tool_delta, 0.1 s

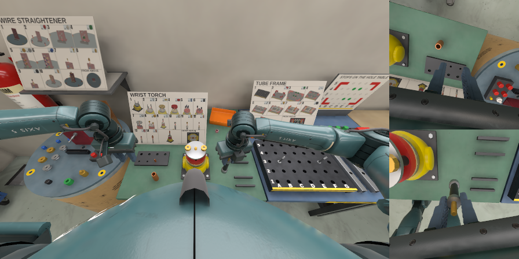R 133 469 246, 0 100 0, 97 0 26, 23. L -243 425 233, 0 100 0, -100 0 -1, 30. Base. Head 0 49. Camera 643, 0 75 66, 100 0 0

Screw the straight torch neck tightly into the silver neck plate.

R509489480500501483477 L500500500 B500500500 E500500
